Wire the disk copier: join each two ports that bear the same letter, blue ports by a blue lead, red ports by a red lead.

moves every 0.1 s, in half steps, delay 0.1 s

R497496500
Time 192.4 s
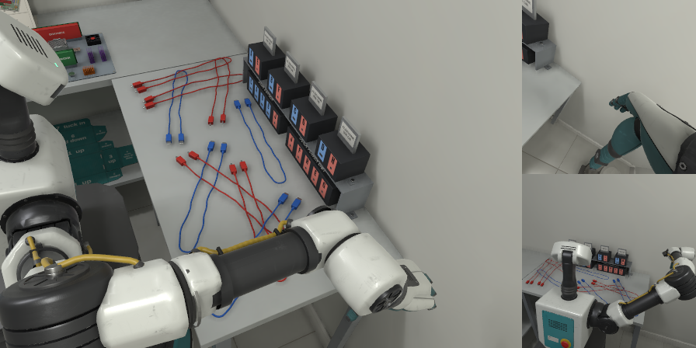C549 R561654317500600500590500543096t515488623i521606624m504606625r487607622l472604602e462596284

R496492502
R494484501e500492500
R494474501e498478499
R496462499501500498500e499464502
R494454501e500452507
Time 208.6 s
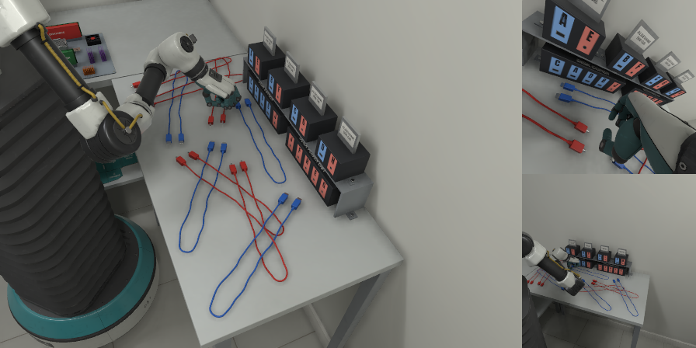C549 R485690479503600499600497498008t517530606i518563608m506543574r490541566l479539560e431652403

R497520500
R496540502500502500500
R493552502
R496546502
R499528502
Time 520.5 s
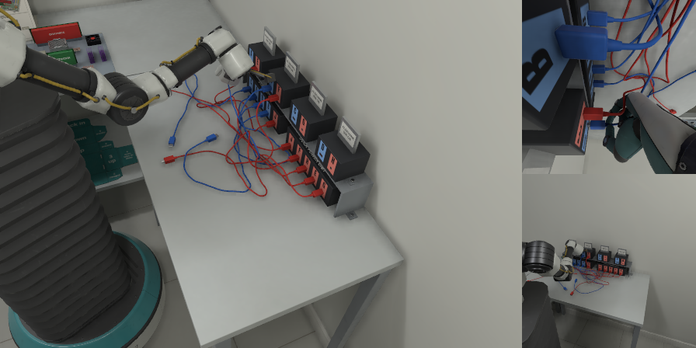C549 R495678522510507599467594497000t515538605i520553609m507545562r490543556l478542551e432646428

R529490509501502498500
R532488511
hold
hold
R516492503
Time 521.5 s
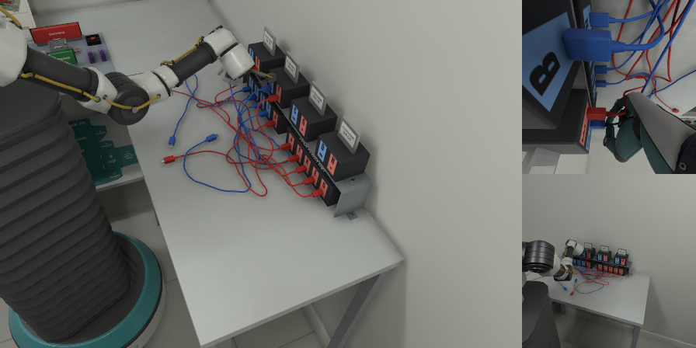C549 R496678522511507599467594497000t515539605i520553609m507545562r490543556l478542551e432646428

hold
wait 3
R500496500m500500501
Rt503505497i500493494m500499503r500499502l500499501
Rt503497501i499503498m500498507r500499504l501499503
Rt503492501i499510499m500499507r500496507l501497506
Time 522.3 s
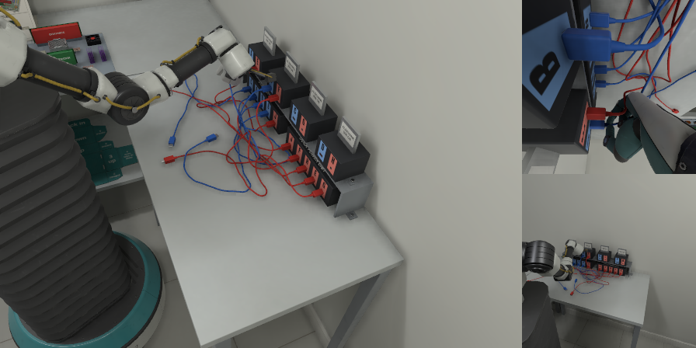C549 R496678522511507599468595497000t515538605i519553609m507544564r490543557l478541551e432645428

Rt503491502i499511500m500500506r500498508l501498507
Rt502492502i499510500m500500504
Rt502494502i499506500m499501508r500501504
R496498501t500499500l500500501
R494498498t500501499m499502506r500500502
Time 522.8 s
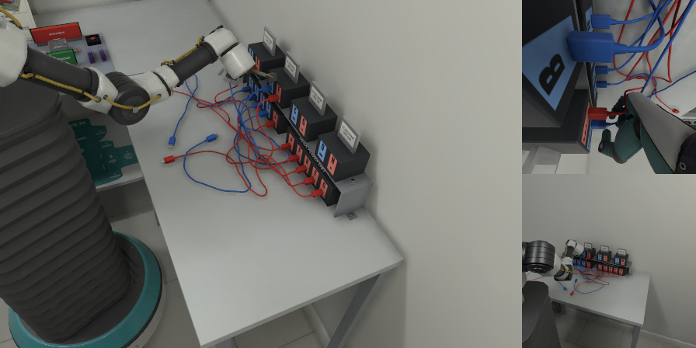C549 R497678522511507599468595497011t518528607i517566608m506543574r490540566l479539559e432645429

R492494485m500502503r500499500
R487488470i500498500
R472474463501498498500r500500499
R457460463499494496500i500497500
R452456459494480485500
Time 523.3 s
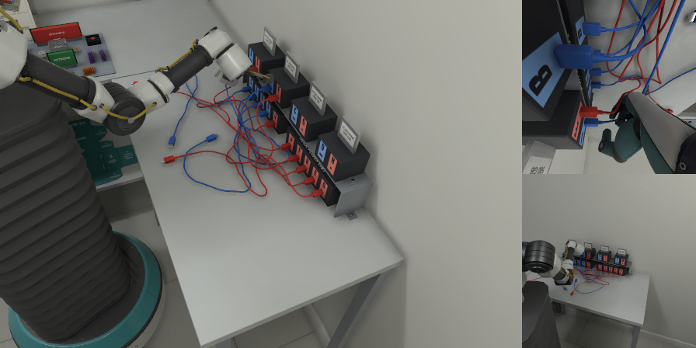C549 R493675516510507599468595497011t518530606i517566608m506544578r490540566l478539559e430649424

R456456454491466476500i500498500m500500499
R461458447490454467500
R462460441490450465500m500500499
R467470420488448465500m501500498
R478478400488450467500
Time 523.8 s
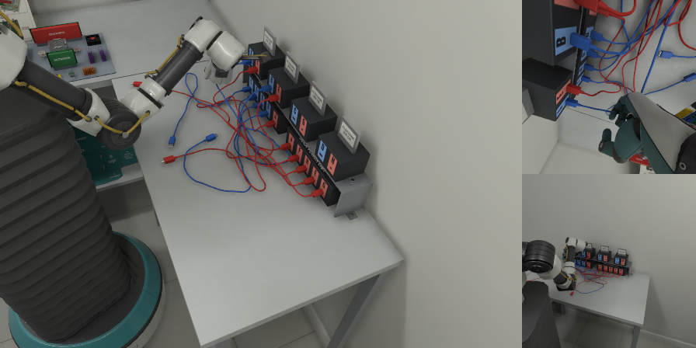C549 R482666503480516597495598483009t518530606i517564608m506544576r490540566l478539559e428654417

R491490381486456472500
R500500378486464479500m500499499
R509508375482468477500
R514508374479468474500
R521510377475470469500
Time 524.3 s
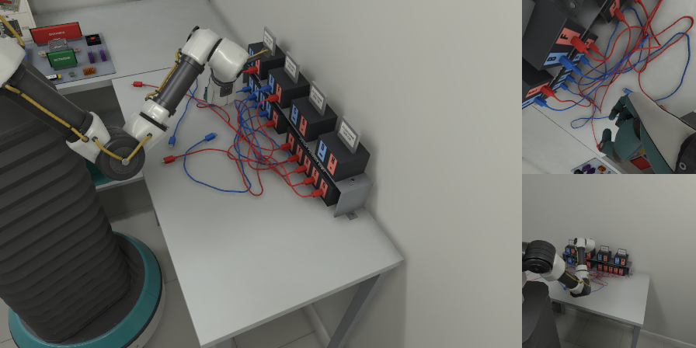C549 R481666473455536582525593473009t518530606i518564608m507543574r490540566l478539559e435654395

R527512380472474463500
R534516385470478457500
R537516388469480452500
R537518392472482451500
R534516402475484454500
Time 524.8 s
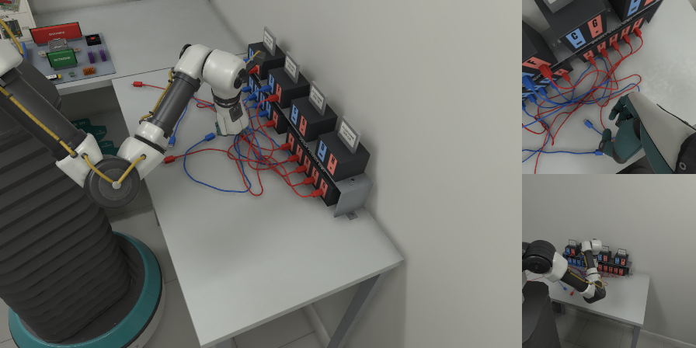C549 R489672442459569559561569461009t518530606i518564608m507543574r490540566l478539559e438649372

R527512425482488465500
R517508449489492475500
R507504477496496486500
R502500494
hold
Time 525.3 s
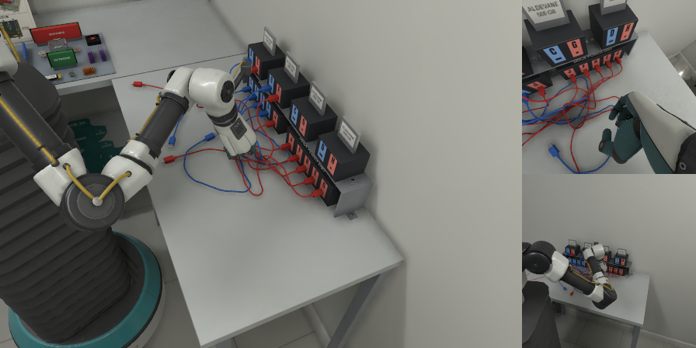C549 R495675427473583548578548461009t518530606i518564608m507543574r490540566l478539559e437642353

hold
hold
hold
R499500504
hold
hold
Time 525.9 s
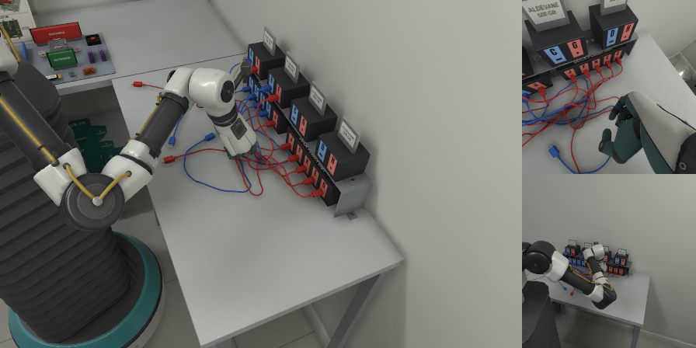C549 R495675427473583549578548461009t518530606i518564608m507543574r490540566l478539559e437642353

hold
R499502497497508495500
R498508493495518490500
R497516491492530485500
R497522489490538480500
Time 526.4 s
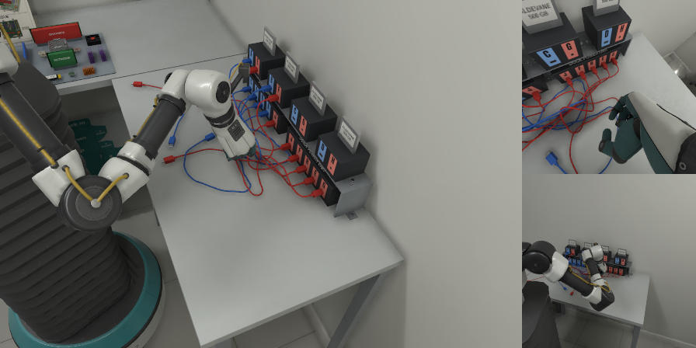C549 R496677426480585548577544453009t518530606i518564608m507543574r490540566l478539559e434645354

R498528487486546479500
R498532487484550478500
R498532487480554477500
R499534485480554477500
R498530487479550481500
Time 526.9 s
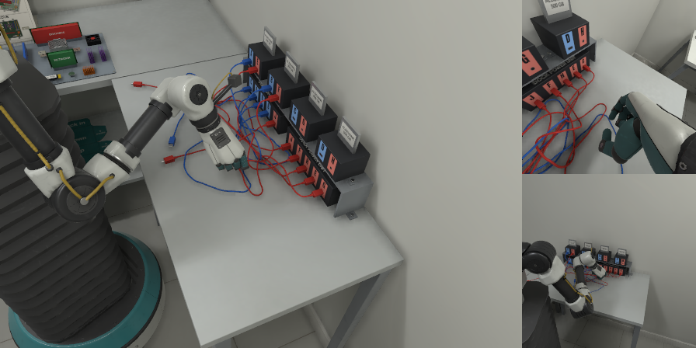C549 R497685422515591538557523421009t518530606i518564608m507543574r490540566l478539559e418661372

R499526489480544485500
R500518494485534489500
R499512496490522492500
R499504497495512496500
hold
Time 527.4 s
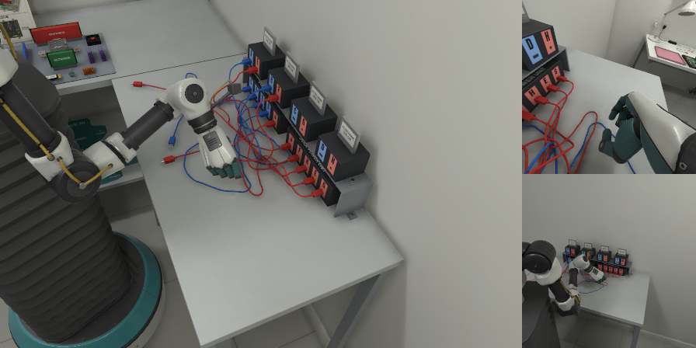C549 R498691419533592518532507406009t518530606i518564608m507543574r490540566l478539559e411665388

hold
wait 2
B500500501
B496500508
B490501522
B483501539
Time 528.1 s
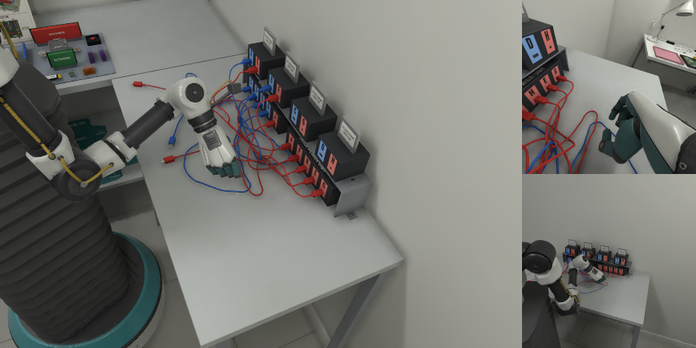C549 R497691421533593518533507406009t518530606i518564608m507543574r490540566l478539559e411665389

R494494498501500498500 B478501552
B473501563
B469501571
B468501575
B469501573
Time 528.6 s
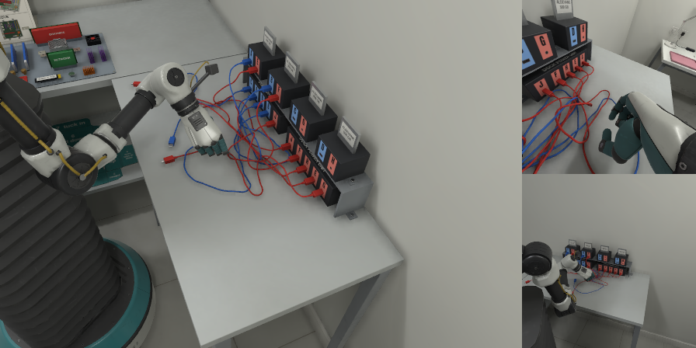C549 R485691441529592525552507415009t518530606i518564608m507543574r490540566l478539559e407665391

B471501568
B474501560
B480500548
B486500533
B493500516
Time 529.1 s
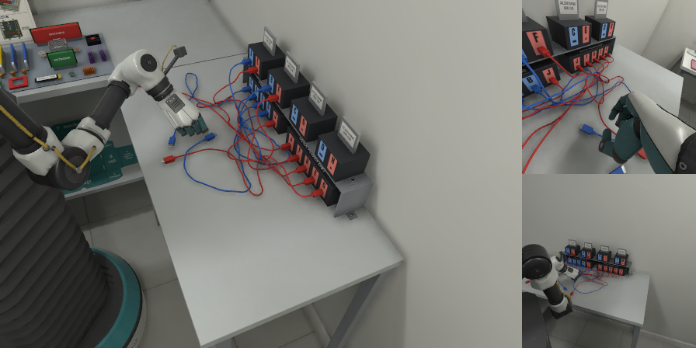C549 R468690458523592531569507428009t518530606i518564608m507543574r490540566l478539559e403665394

hold
hold
hold
hold
hold
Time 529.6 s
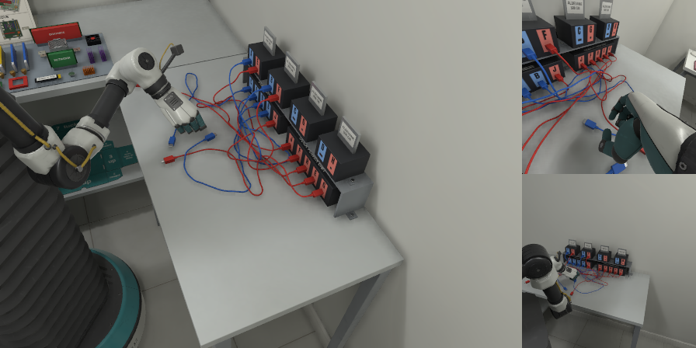C549 R467691460523592531570507429009t518530606i518564608m507543574r490540566l478539559e402665394

R497504497499508496500
R499512496496516493500
R497524494491526489500
R497534494490530487500
R499540496493522490500
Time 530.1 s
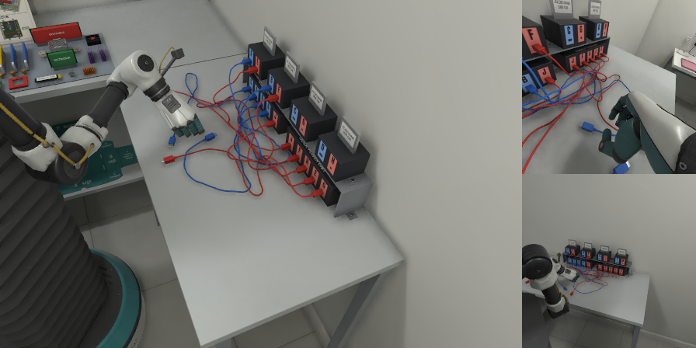C549 R468694458531592524561500421009t518530606i518564608m507543574r490540566l478539559e400666397

R499536499497512494500
R500522497
R499508499
hold
hold
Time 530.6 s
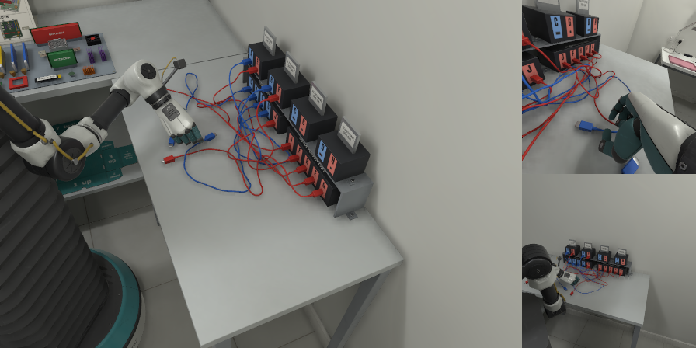C549 R468701458536591520554497416009t518530606i518564608m507543574r490540566l478539559e398665400

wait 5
R506508506
R513520513
R519528518
R517530517500498500500
R510528510
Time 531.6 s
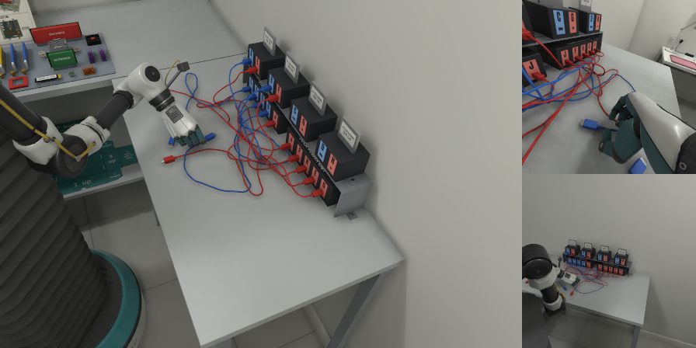C549 R470705460536591520554497416009t518530606i518564608m507543574r490540566l478539559e399665403

R504522504t500505500i501495500
R501512504
R504504507i501495500
Ri501495500
Ri500495500
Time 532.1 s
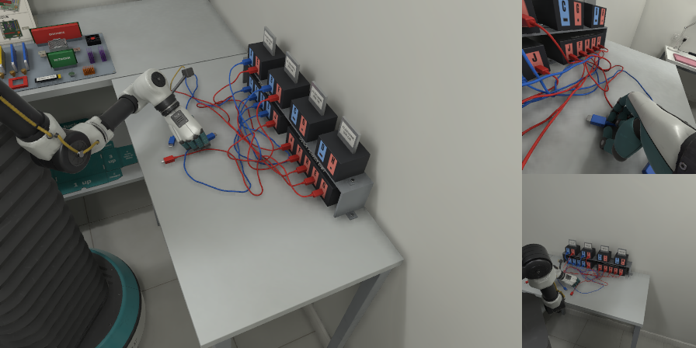C549 R472710462536591520555497417002t518534606i519559608m507543574r490540566l478539559e400664405

Rt500497500i500499499
Rt500502499i500495497m500500499r500500499l501500499
Rt501507497i502492495m500500497r500500497l501500497
Rt501510496i502490495
Rm500500497r500500497l501500497
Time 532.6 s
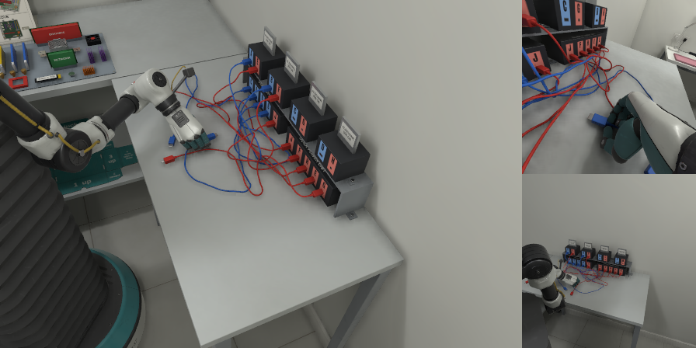C549 R473710462536591520555497417000t518536605i519554606m507543573r490540565l479539558e401664405

R499494499t500504499i500496499m500500497r500500497l501501497
R499478499t500503499i500497499m500500497
R499456496m500500497r500500497l500500498
R501430484500502500500m500500497r500500497l500500498
R505418466m500500497
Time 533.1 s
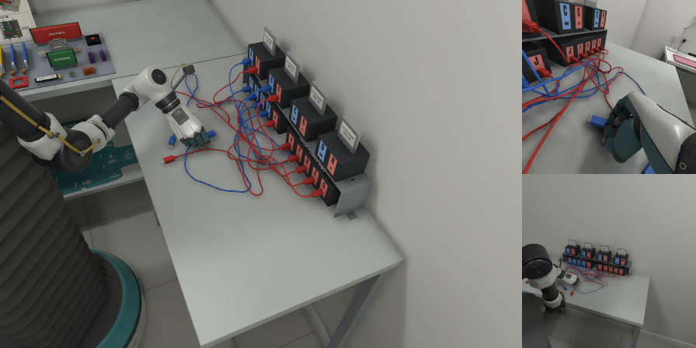C549 R473706462536591520555497417000t518536606i519553607m507543568r490540560l479540554e401664405

R529426439501506501500
R554446413503508500500t500505498i501495498m500500497r500501498l500501499
R572458397501510501500t500504498i501496498m500501498
R574462396501508501500
R577460402500510500500t500505498m500501499r499501499l500501499
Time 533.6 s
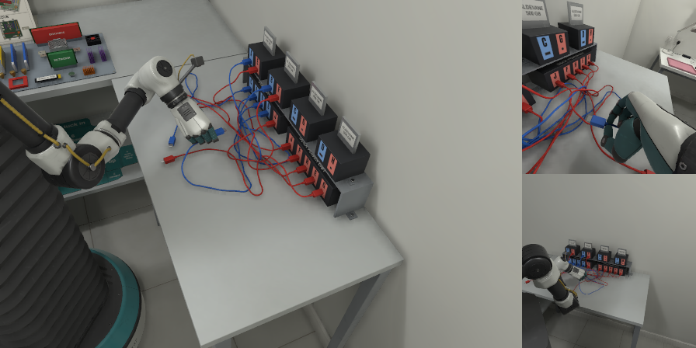C549 R482691446536591519551498414000t518536606i519553607m507544564r490540557l479540552e414662389

R581460409500510500500t500504498
R590456420501510501500r500502499
R600454430501510501500t500505498i500495498
R605454441501512501500t501506497
R610456451501512501500t500507497i501494497
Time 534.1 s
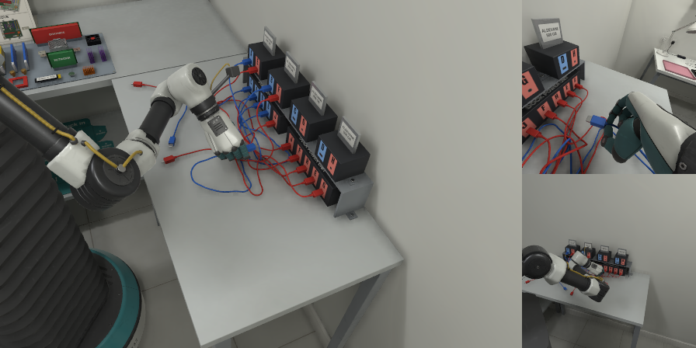C549 R505682423537591518544500410000t518537606i519553607m507545563r490542556l478541551e442639365

R611458461501512501500t501508496i502492496r499501500
R606466469503510500500t501509495i502491495
R583490486t501510495
R561514501t501511495i500491495
R541532512
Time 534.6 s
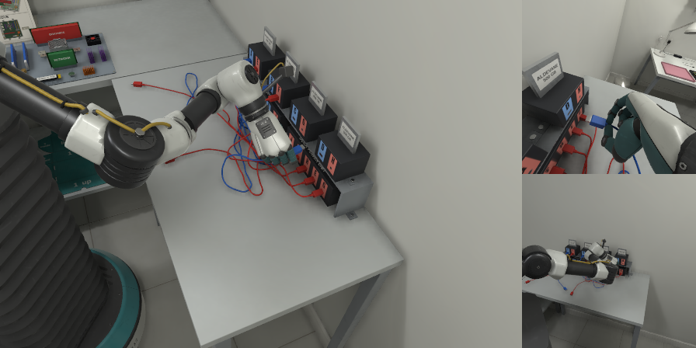C549 R531674414538591517536502407000t517537606i519552607m507545563r490543556l478541551e453624367

R530530515499500499500
R514520514
hold
Rt502509495
Rt501506497i501494497r500500499
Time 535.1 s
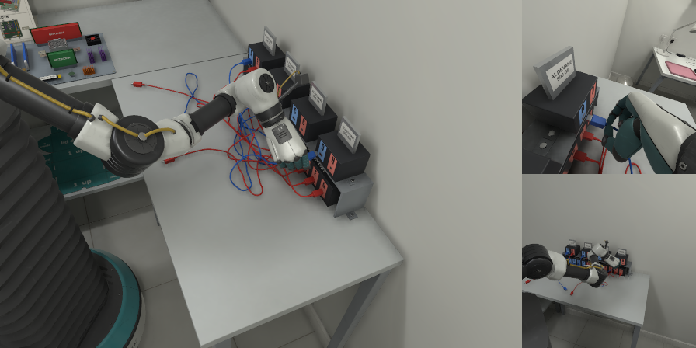C549 R539680416538591516535502406000t517537606i519552608m507545563r490543556l478541551e449634379

Rt501505497i501495497
hold
hold
hold
hold
hold
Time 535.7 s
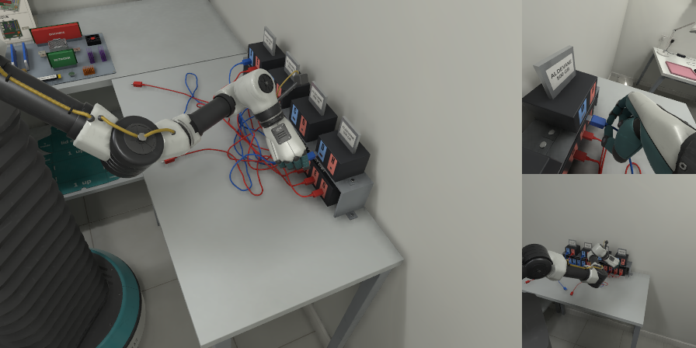C549 R538680416538591516535502406000t517537606i519552608m507545563r490543556l478541551e449634379

hold
R496496499
R496494499
hold
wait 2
R500496500492502500500
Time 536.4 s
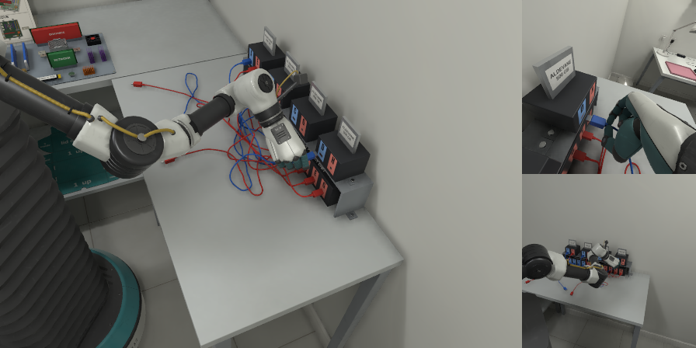C549 R538680416538591516535502407000t517537606i519552608m507545563r490543556l478541551e449634379

R501498499484504499500
R501500499482504499500
R501498499483504497500t501506498
R501496501
R501496504496502499500
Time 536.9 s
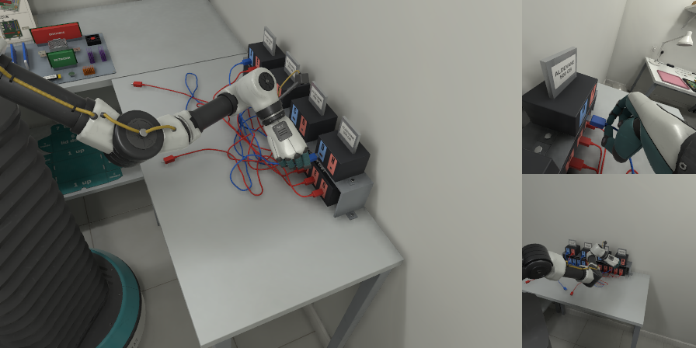C549 R539680416539592504533490406000t517537606i519552608m507545563r490543556l478541551e447637387

R504496501
R504496501
R503496503
R503496503
R503496503
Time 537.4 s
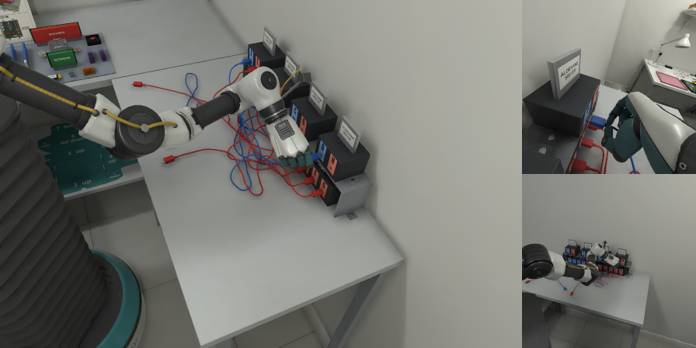C549 R541680416539592503532489406000t517537607i519552608m507545563r490543556l478541551e447637392

R504492501
Rt501506497
Rt502507496i502493496
Rt502508496i502492495
Rt502509495i501491494
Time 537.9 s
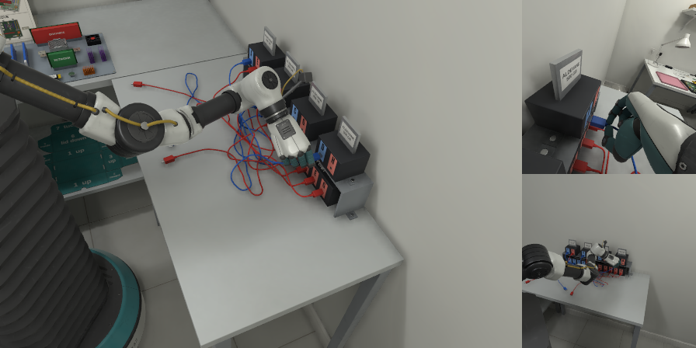C549 R541680416539592503532489406000t517537606i521553608m507545563r490543556l478541551e447637393

Rt501510495i499490494
R500494506t501511494i498490493
hold
Ri500489493
hold
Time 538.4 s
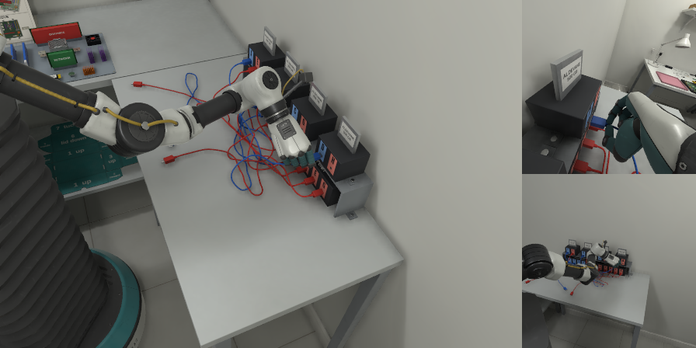C549 R542680417539592503532489406000t516538606i519552608m507545563r490543556l478541551e447637393

hold
R504494504
R509492508
R513490513
R519490515
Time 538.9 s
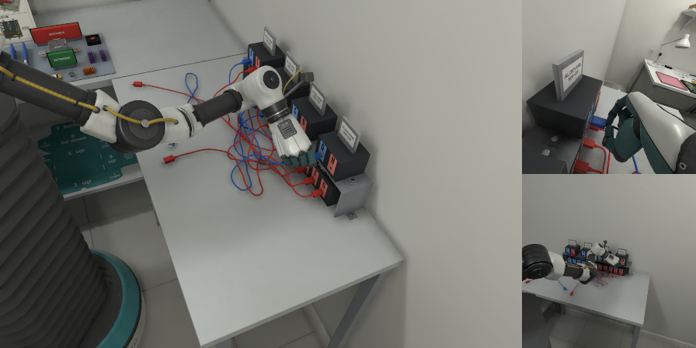C549 R542680417539592502532489406000t516538606i520552608m507545563r490543556l478541551e447636395

R523492517
R521494518
hold
hold
R513492510
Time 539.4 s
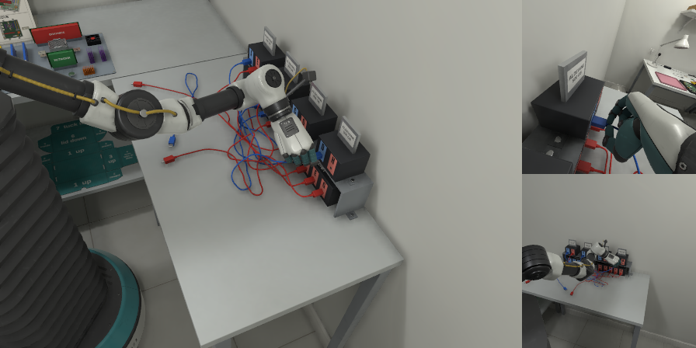C549 R543680417538592502531489406000t516538606i519553608m507545563r490543556l478541551e447634401

R504492504
R499492499
R496492496
hold
R496492499
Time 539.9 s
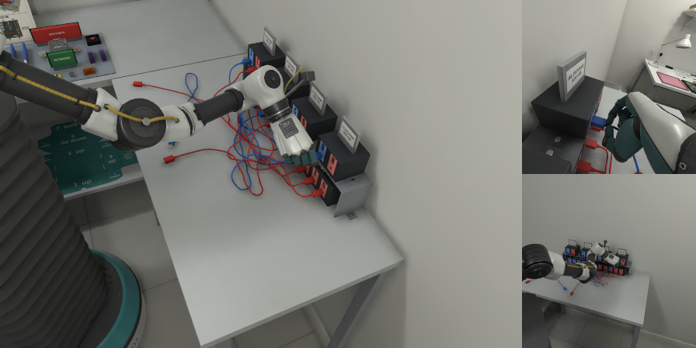C549 R543680417539592503532489406000t516537606i520552608m507545563r490543556l478541551e447636396

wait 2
Rt502508496i501492495
Rt502509495i501491494
Rt502510495i501490494
Rt503511494i501489493
hold
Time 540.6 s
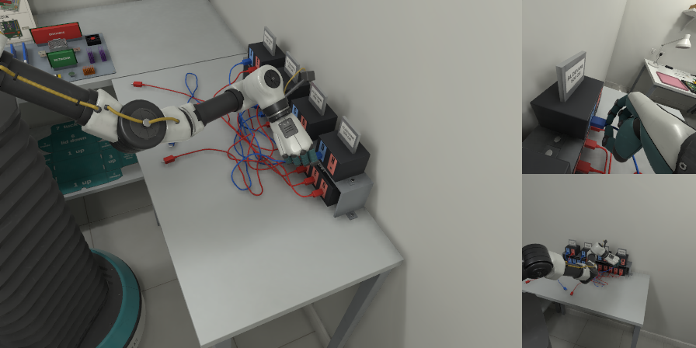C549 R543680417539592503532489406000t516537607i520552609m507545563r490543556l478541551e447636395

Rt503512494
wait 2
R497496500i502490493
Rt502507496i501496496m500500503r500499502l500499501
Rt502499498i500505498m499499506r500499504l501498505
Rt502493499i499511499m499499510r500498509l501497506
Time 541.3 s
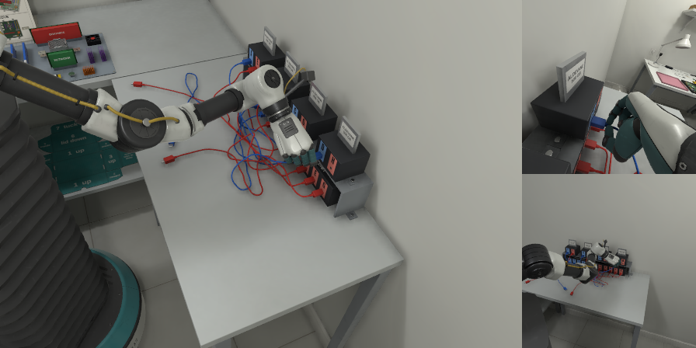C549 R543680417539592503532489406000t516537607i519553608m507545564r490542557l478541551e447636395

Rt501492500i498511500m500499508r500499505l501499507
R497496497m500500502
Rt500498501m500500502r500500502
Rl500500501
R496490499r500500502
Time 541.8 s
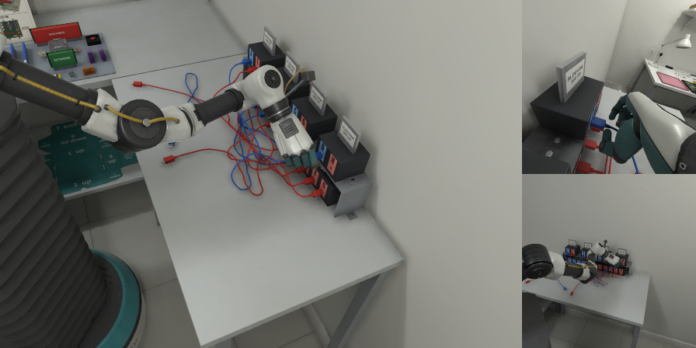C549 R543680417539592503532489406009t517530607i518564608m506543573r490541564l479539559e447636395

R487472496i500499500
R477454492500498500500r500499501
R459448496500490500500
R442452502500482500500
R428468522501468501500
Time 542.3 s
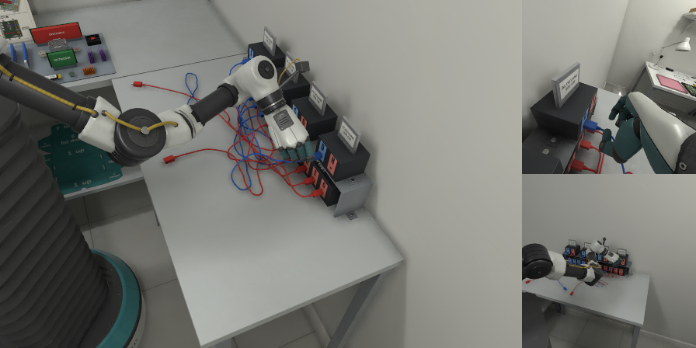C549 R538672417539592504536489407009t517530607i518564608m506543574r490540566l479539559e449635386

R420490548501450501500
R413510569501436501500
R410518577501430501500
R412518579503430503500
R412516582501428504500
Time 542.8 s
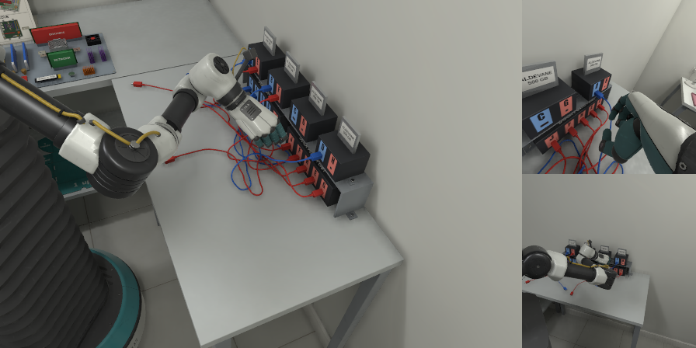C549 R518672430533592522574489433008t517530607i518564608m506543574r490540566l479539559e450628364

R412516582501428504500
R413516583501428501500
R415516582501428501500
R416516583501428501500
R419516580501428501500
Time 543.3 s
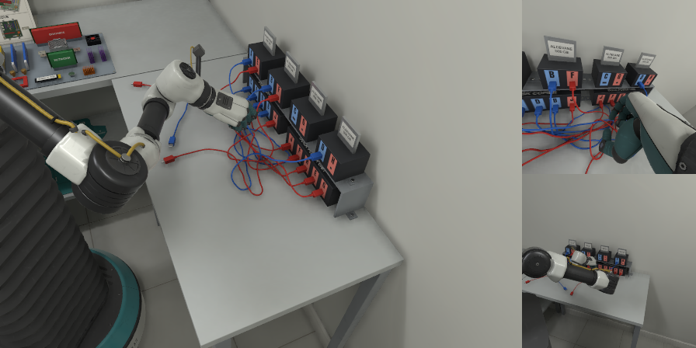C549 R496676450513592537599491487008t517530607i518564608m506543574r490540566l479539559e446630357

R422516577503428503500
R429516567501428501500
R437514559501428501500
R444514549501428501500
R452514540501430501500
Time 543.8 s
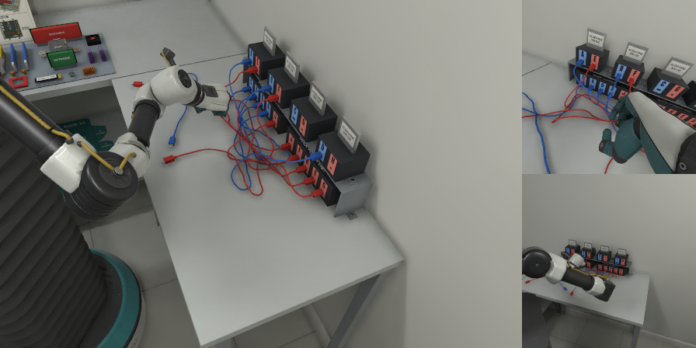C549 R477681467488592537588493547008t517530607i518564608m506543574r490540566l479539559e441637358

R458516532501430501500
R464516526500430503500
R468514519499430501500
R472514514499430501500
R475514509500432500500
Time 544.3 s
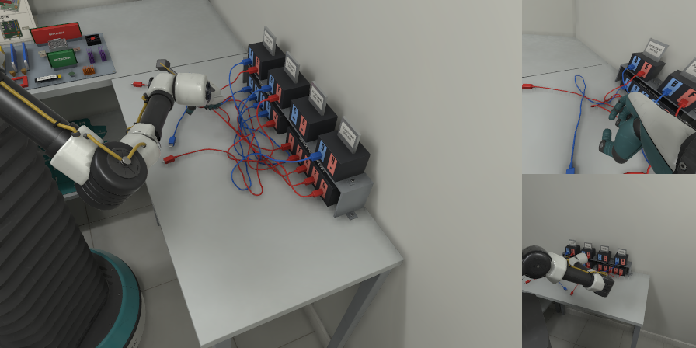C549 R466686472468592522547495588008t517530607i518564608m506543574r490540566l479539559e444635363

R477512506500432500500
R479512502499430501500
R479512499499428501500
R477514497499428501500
R476514496500430500500
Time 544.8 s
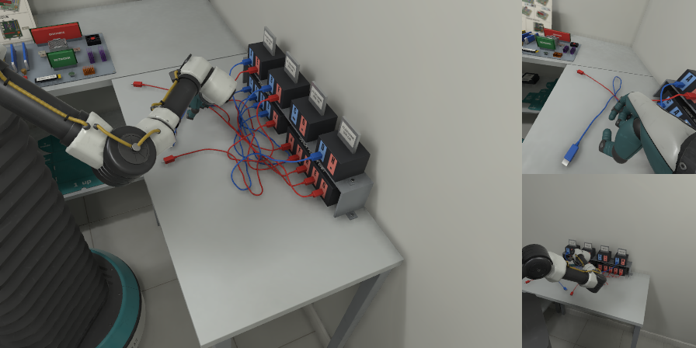C549 R461690472460592499489496599008t517530607i518564608m506543574r490540566l479539559e445639377

R476514496500430500500
R477514495499430499500
R474514495497430500500
R476514493497434500500
R480520495499446499500
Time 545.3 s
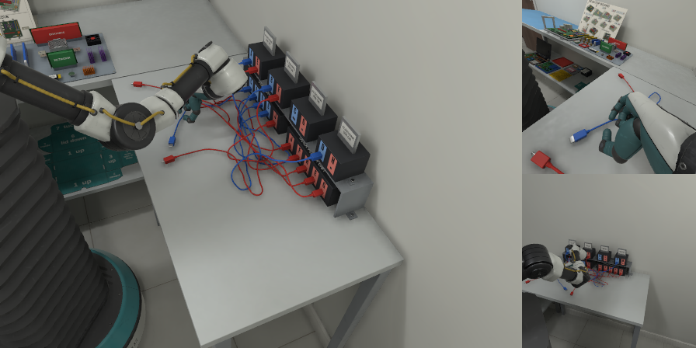C549 R456694470467591476435496576008t517530607i518564608m506543574r490540566l479539559e440643402

R487530496499468499500
R493532496499486499500
R497518494
R497504497500498497500
hold
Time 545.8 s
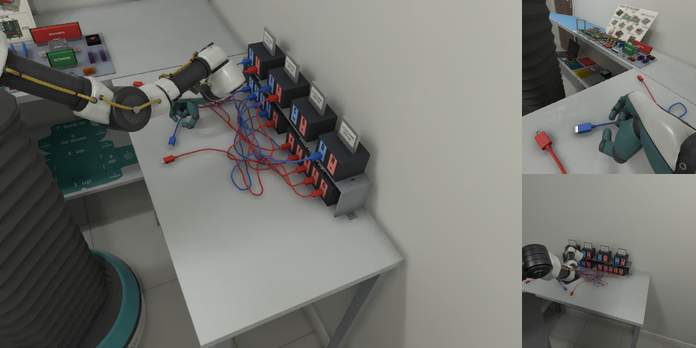C549 R454701469472591470420496561008t517530607i518564608m506543574r490540566l479539559e435642416

R499496499
hold
hold
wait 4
R486506492
R476518485
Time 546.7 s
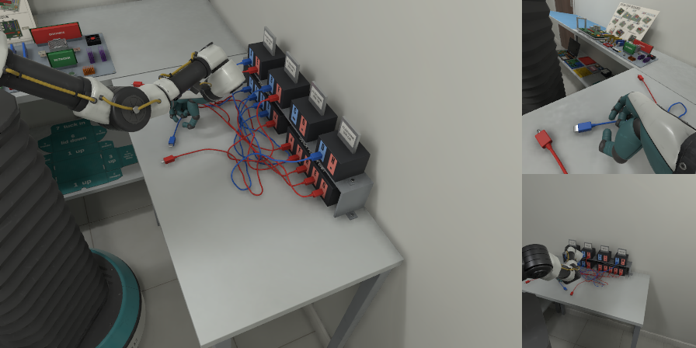C549 R454701469473591469420497560008t517530607i518564608m506543574r490540566l479539559e435642416

R470528479500502500500
R472530481
R480528486
R490524493t500505500i501495500
R496514496
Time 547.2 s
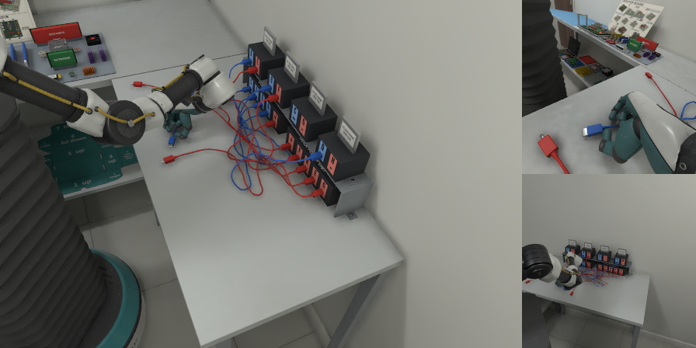C549 R449708465473591470421497561008t518530606i518564608m506543574r490540566l479539559e432647410

R496504496i501495500
R496498493i500495500
R494498492t500502500i500495500
Ri500495500
R496498496t500502500i501495500
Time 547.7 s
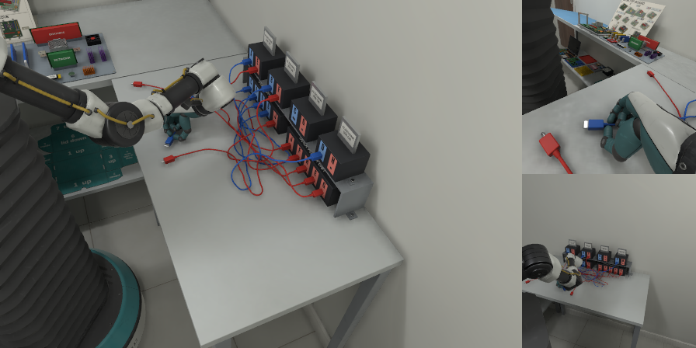C549 R448710464473591470421497561000t517536606i519556608m506543574r490540566l479539559e432648409

R496498499t500503500i501495499
Rt500498500i501495499
Ri500497499
Rt500503498i500496497m500500499
Rt501508496i501493495m500500497r500500497l501500498
